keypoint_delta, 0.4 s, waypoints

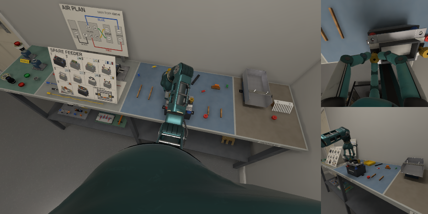R 49 680 489, 0 100 -1, 64 -1 -77, 19, tips 0 -18 152, 16 9 152, -15 9 152. Base. Camera 1688, 0 86 52, 100 0 0

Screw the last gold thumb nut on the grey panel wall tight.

R499499498520499508480500499t500499500i501500500m499500500 B500500500
